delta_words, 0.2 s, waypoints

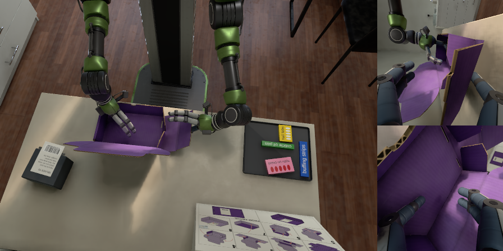R -217 992 406, 46 74 -49, 52 -67 -54, 63, tips 0 -38 145, 12 43 147, -12 42 146. L -28 941 408, -99 14 6, 14 99 -1, 107, tips 0 67 143, 12 -57 147, -12 -58 147. Base. Camera 1034, 2 92 39, 100 -2 0

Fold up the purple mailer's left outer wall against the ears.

R right 1 down 13 away 3 tipright 1 open 37t500463496m500500500 L left 4 up 4 near 1 tipleft 1 close 14t500488503i500500500m500500500 B500500500
